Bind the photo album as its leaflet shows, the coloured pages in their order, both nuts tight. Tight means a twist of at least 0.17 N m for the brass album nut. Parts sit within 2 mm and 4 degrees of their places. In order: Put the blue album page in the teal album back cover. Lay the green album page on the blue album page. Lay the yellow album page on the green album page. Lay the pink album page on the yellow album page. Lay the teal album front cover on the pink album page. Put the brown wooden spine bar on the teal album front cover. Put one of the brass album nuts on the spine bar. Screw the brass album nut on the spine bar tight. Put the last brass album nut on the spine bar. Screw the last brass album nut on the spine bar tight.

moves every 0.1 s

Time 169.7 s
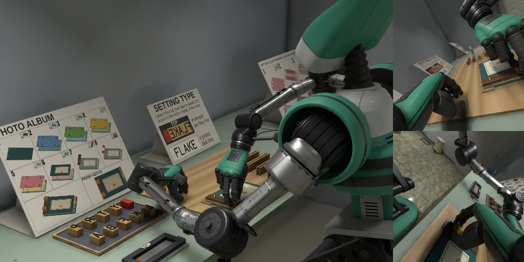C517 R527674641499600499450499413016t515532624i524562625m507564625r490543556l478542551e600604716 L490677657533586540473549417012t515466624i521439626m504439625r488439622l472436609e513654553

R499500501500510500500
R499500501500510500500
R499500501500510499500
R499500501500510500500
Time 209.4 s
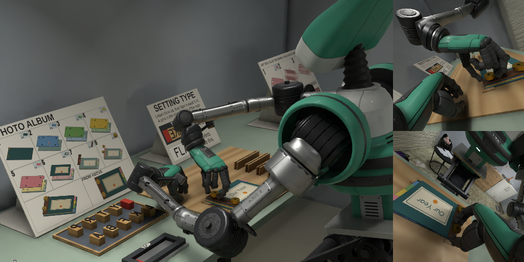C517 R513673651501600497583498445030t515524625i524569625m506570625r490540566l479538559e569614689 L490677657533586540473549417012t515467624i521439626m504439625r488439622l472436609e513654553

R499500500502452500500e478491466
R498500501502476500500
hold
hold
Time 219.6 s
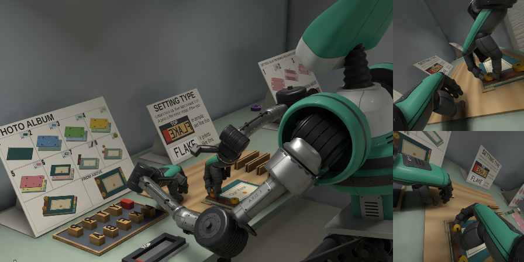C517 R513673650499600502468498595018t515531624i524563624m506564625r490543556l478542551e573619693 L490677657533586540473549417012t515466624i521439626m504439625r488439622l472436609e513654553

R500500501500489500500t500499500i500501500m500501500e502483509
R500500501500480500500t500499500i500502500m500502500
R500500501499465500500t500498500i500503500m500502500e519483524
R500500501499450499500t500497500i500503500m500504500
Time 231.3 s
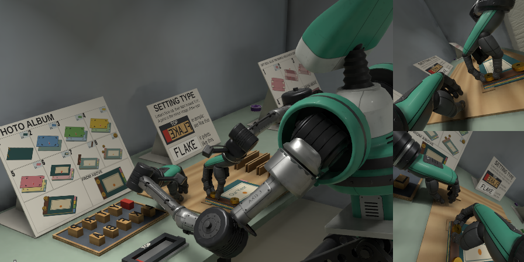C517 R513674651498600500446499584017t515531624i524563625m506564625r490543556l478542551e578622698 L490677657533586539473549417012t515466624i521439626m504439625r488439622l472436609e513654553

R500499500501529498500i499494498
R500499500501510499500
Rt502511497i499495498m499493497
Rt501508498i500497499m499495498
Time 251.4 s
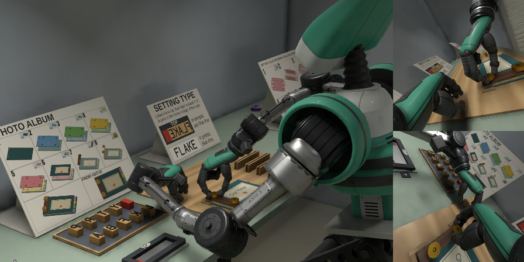C517 R513673651499600500401499511018t515531623i523563624m506565625r490540565l479540558e594611713 L490677657533586540473549417012t515466624i521439626m504439625r488439622l472436609e513655553

Rt502518494i499492497m500490496r500500497
Rt501516495m500490496r500500497l501500498
R499499501500501500500i499494499r500500497l501501498
R499499500500502500500t501517495r500500497l501501498
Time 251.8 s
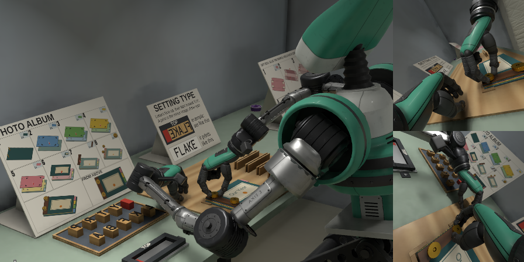C517 R513673651499600500401499511017t515532623i523562624m506565625r490540561l479540555e594611713 L490677657533586540473549417012t515466624i521439626m504439625r488439622l472436609e513655553

R499500500500503500500m499489497r500500497l500500498
R499500500500504500500i499493498m499489496r500500497l500500498
R499500501500506500500
R499500501500507500500t502518494m500488495r500501498l500501498
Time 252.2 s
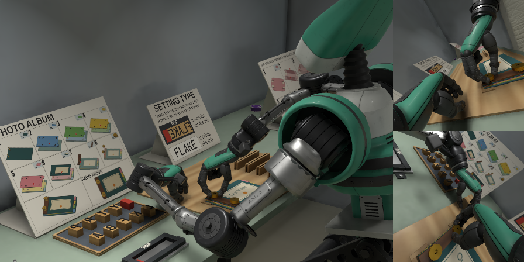C517 R513673651499600500402499518016t514532624i523562624m506565625r491540558l479540553e593612712 L490677657533586540473549417012t515466624i521439626m504439625r488439622l472436609e513655553

R499500501500508500500t503521492i499492497m500487494
R499500501500508500500t503524491i499491497m500486494
R499500501500508500500t504525490i498490497m499485494r499501499l500501499
R499500501500509500500i498491497m499485493 Lt497519503
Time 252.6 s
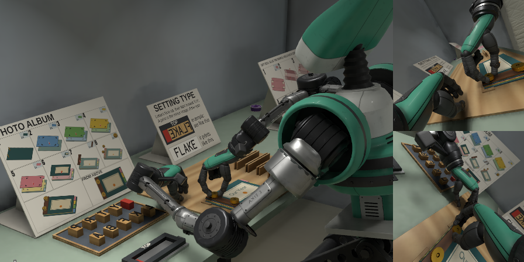C517 R513673651498600500404498527016t514532624i524561624m507565625r490541557l478541551e591613711 L490677657533586540473549417012t515466624i521439626m504439625r488439622l472436609e513655553

R499500501500509500500r499501499
R499500501500508500500
R499500501500508500500
R500500501500506500500t507525490r500502500 Lt497519502
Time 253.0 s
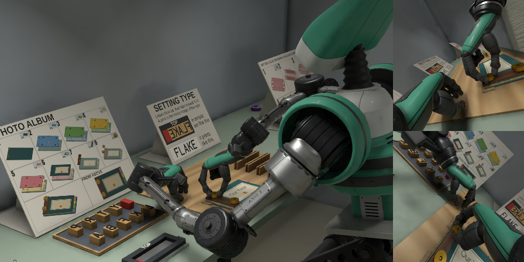C517 R513673651498600500408498539016t512532623i524561624m506565625r490542556l478542551e589614709 L490677657533586540473549417012t515466624i521439626m504439625r488439622l472436609e513655553

hold
R499500500500501499500
R499500500
hold
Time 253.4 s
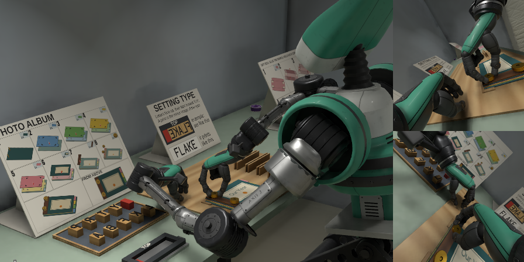C517 R513673651499600500409499540016t513532623i524562624m506565625r490543556l478542551e588614709 L490677657533586540473549417012t515467624i521439626m504439625r488439622l472436609e513655553

R499500500500502500500
R499500500500503500500
R499500500500505500500e496497497
R499500501500505500500t508525490i498490496m499485494
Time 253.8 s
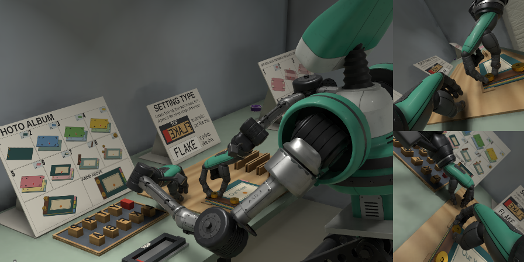C517 R513673651498600500411498545016t512532623i524561624m506565625r490543556l478542551e588614708 L490677657533586540473549417012t515467624i521439626m504439625r488439622l472436609e513654553

R499500501500505500500
R499500500500505500500
R499500500500505500500
hold
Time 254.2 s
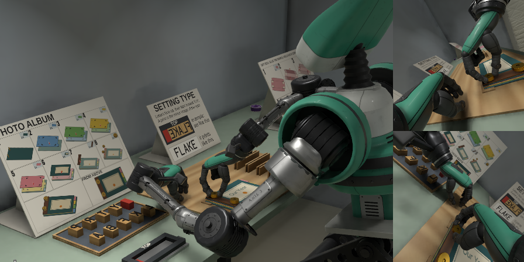C517 R513673650498600501413498550015t512532623i524561624m506565625r490543556l478542551e586614707 L490677657533586540473549417012t515466624i521439626m504439625r488439622l472436609e513654553

Rt510526490
hold
hold
Rt505513496i499495498m500492497
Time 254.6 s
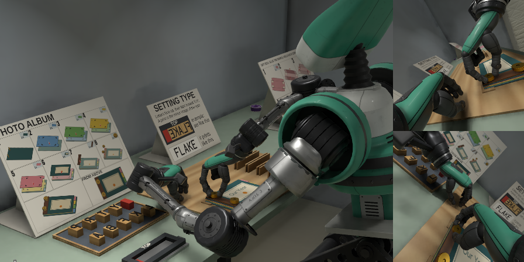C517 R513673650498600501413498550016t513532624i524561624m506565625r490543556l478542551e586614707 L490677657533586540473549417012t515466624i521439626m504439625r488439622l472436609e513654553

Rt499500500i500499500m500499500
Rt499499500i500501500m500501500
Rt500499500i500502500m500502500
Rt501499500i500502500m500502500
Rt501498500i500503500m500502500
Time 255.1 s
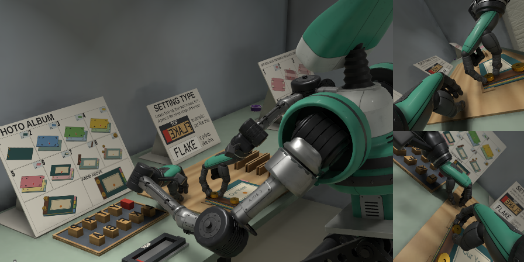C517 R513673650498600501414498550021t512529624i524564624m506567626r490543556l478542551e586614707 L490677657533586540473549417012t515466624i521439626m504439625r488439622l472436609e513654553

Rt502494500i500505501m500504500r500498503l501498502
Ri500505501m500502500r500499503l500499503
Rr500498506l501498506
Rt501499500l500500504 Lt497518502
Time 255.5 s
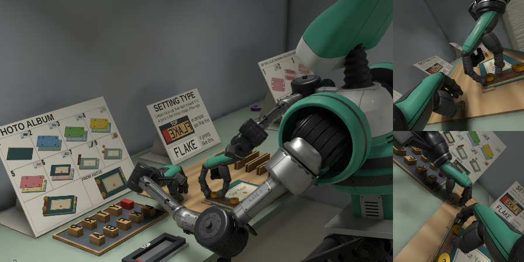C517 R513673650498600501414498550030t514524624i524569625m506570626r490541561l479540555e586614707 L490677657533586540473549417012t515466624i521439626m504439625r488439622l472436609e513654553

Rl500500502
Rr500500502l500500502
Rr500500502
Rr500500502
Rr500500502l500500501
R502494503499498500500t500494501i499506500m500506500 L501503498t497525501i500494500m500494500r500494500l500494500
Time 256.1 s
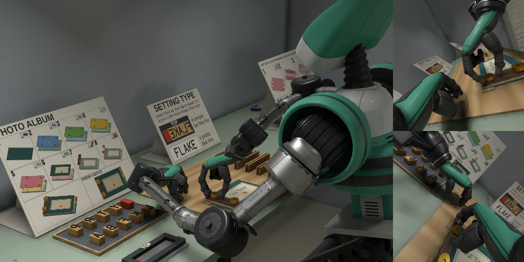C517 R513673650498600501413498550031t515524624i524569625m506570626r490541565l478540558e586614707 L490677657533586540473549417012t515466624i521439626m504439625r488439622l472436609e513654553

R506483507498496502500t500488501i499512500m500511500r500499501 L501495495t497533500i500488500m500488500r500491500l500490500
R513473516496491505500t500486500i500514500m500513499l501499501 L502484489t497536499i500487500m500488500r500491500l500489500
R523469525493484509500 L503475481t498530498m500492500r500491500l500492500
R531470533490479511500 L504468475t500517498
